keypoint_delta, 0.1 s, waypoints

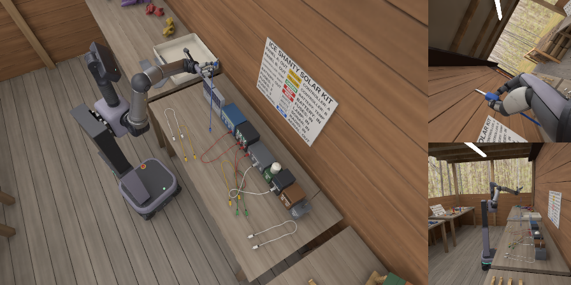R 10 866 956, 91 -43 0, 0 -1 -100, 3, tips 14 28 104, 14 49 105, 6 38 53, -8 36 47. Base. Camera 2340, 1 86 52, 100 -1 0

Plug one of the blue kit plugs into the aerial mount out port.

R499499502501502494501502503t502511496i502489496r500499501 B490464500
